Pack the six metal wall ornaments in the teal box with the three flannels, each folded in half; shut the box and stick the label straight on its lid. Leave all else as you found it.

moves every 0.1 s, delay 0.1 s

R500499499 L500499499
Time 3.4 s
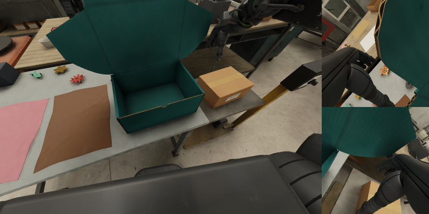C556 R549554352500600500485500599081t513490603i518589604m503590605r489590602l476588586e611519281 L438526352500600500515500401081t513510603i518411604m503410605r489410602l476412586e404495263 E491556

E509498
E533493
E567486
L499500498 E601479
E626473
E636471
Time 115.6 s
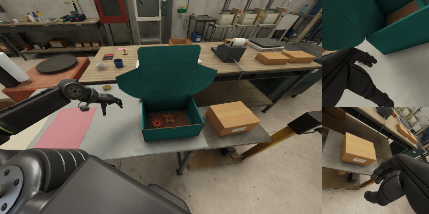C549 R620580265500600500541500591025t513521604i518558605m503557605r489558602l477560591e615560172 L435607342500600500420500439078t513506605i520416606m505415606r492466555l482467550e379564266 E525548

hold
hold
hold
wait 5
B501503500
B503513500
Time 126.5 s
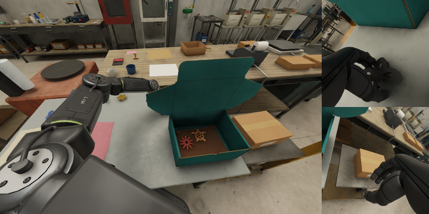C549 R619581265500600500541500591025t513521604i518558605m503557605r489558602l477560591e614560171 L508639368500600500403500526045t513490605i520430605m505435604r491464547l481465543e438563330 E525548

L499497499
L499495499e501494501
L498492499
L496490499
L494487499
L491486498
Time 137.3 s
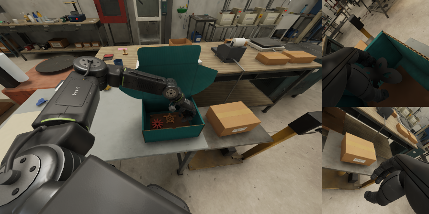C549 R619581265500600500541500591025t513521604i518558605m503557605r489558602l477560591e614560171 L534618338500600500400500500044t512490604i521431605m505435605r491464547l481465543e441550332 E525548

L501533499t502490499i499506500
L500528499501500500500
L500524499
L499519500
L499517500
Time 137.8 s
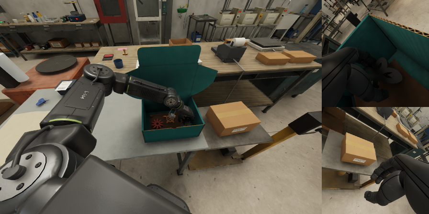C549 R619581265500600500541500591025t513521604i518558605m503557605r489558602l477560591e614560171 L534629338500600500400500500044t512490604i521431605m505435605r491464547l481465543e443555332 E525548

L499515500
L499515500
L499513499e504505500
L499512499e504504500
L499509499t503490499i499506500
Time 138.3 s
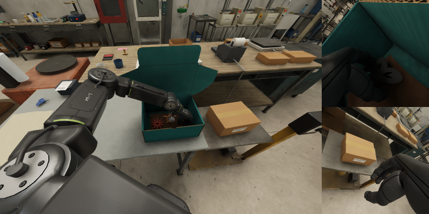C549 R619581265500600500541500591025t513521604i518558605m503557605r489558602l477560591e614560171 L534635339500600500400500500044t512490604i521431605m505435605r491464547l481465543e444559332 E525548

L499506499
L499503499
hold
hold
hold
Lt500490499
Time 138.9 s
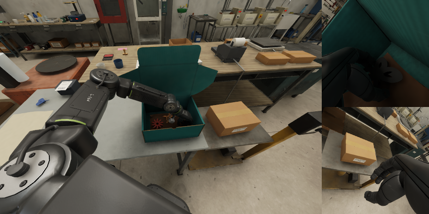C549 R619581265500600500541500591025t513521604i518558605m503557605r489558602l477560591e614560171 L534637339500600500400500500044t514490604i520430605m505435605r491464547l481465543e445559332 E525548

hold
L498499500
hold
hold
hold
Lt500493499i499505500
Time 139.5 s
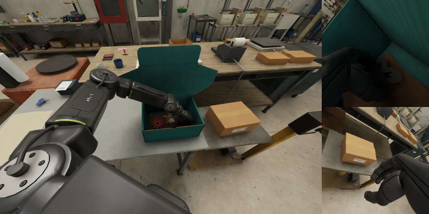C549 R619581265500600500541500591025t513521604i518558605m503557605r489558602l477560591e614560171 L534637339500600500400500500044t513490604i520430605m505435605r491464547l481465543e445559332 E525548

Lt500498500i500502500
Lt500501500i500499500m500499500
Lm500498500
Lt500501500i500498500m500497500
Lt500502500i500497500m500497500
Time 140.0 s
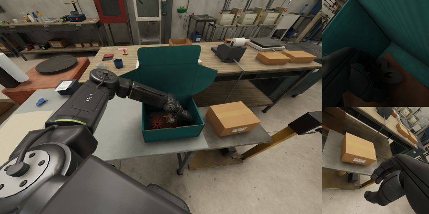C549 R619581265500600500541500591025t513521604i518558605m503557605r489558602l477560591e614560171 L534637339500600500400500500048t513492604i520429605m505434605r491464547l481465543e445559332 E525548

Lt500505500i500494500m500493500r500501501l500500501
Lt500510500i500490500m500488500r500500503l500500502
Lt500508500i500494500r500501504l500501503
Lm500493500r501503504l501502505
Lr501502504
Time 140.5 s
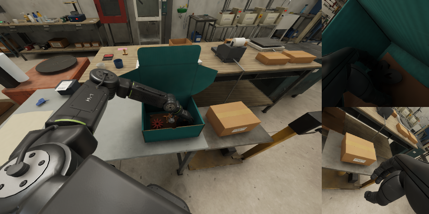C549 R619581265500600500541500591025t513521604i518558605m503557605r489558602l477560591e614560171 L534637339500600500400500500068t513501605i520420605m505421605r491465551l481466546e445559332 E525548

Lr500501504l501500502
Ll500500501
Ll500500501
Lr500500501
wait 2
Rt500494500i500506500m500507500r500506500l500506500 L498498499
Rt500490500i500510500m500511500r500511500l500510500 L498496499
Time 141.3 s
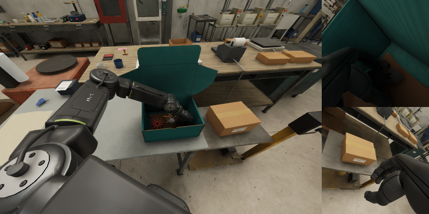C549 R619581265500600500541500591025t513520604i518558605m503558605r489558602l477560591e614560171 L534637339500600500400500500069t513502604i520420605m505420605r492466555l482467550e445559332 E525548

L498492499
Rl500505500 L499488499
R498499500 L499484500
R496499502 L498481500
R492500506e504490504 L498477499500499500500
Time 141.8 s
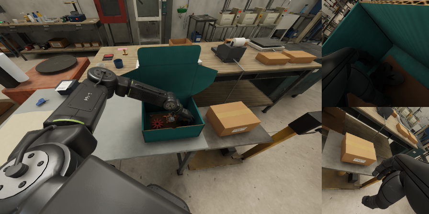C549 R619580265500600500541500591045t513511604i518568605m503568605r489569602l477570592e614560172 L534633339500600501400500500069t513502604i520420605m505420605r492466555l482467550e444558332 E525548

R487501511 L497474499500498500500
R480501518 L497469500500496500500
R474502523 L497466500500495500500
R469503528 L497463500500494500500e493480499
R467503530 L497462500499494500500e491477498
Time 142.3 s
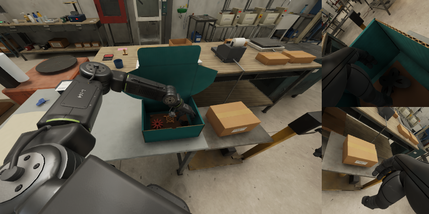C549 R612582272500600500542500591045t513511604i518568605m503568605r489569602l477570592e618554178 L533621339500600501400500495069t513502604i520420605m505420605r492466555l482467550e441551332 E525548

R466504531 L497461500499494499500
R466503531e514475543 L497462500499494500500
R467503530 L497463500500493500500
R468503529 L496466500500492500500
R471504526 L495472500500490500500
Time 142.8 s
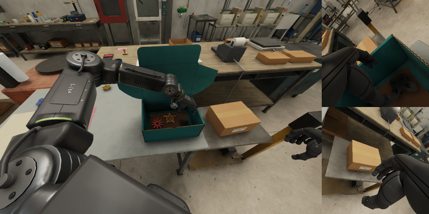C549 R601583283500600500542500591045t513511604i518568605m503568605r489569602l477570592e623546191 L533608339500600500401500487069t513502604i520420605m505420605r492466555l482467550e438544331 E525548

R473505524 L494478499500488500500
R476505521 L493484499500486500500
R478505519 L492488498500484500500
R480505518 L491491498500482499500
R481505518 L491493498500482500500
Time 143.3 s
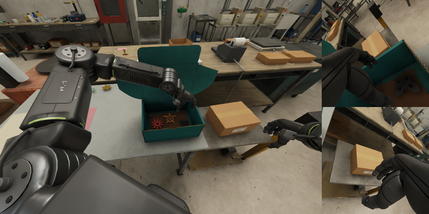C549 R591585293500600500542500591045t513511604i518568605m503568605r489569602l477570592e625539208 L530600339500600500405500468069t513502604i520420605m505420605r492466555l482467550e435539329 E525548

R480505518 L491493499500482500500
R480505518 L491493499500482500500
R480505517e495488532 L491493498500482500500
R481506517 L491493498500481500500
R481505517 L492494498500481500500
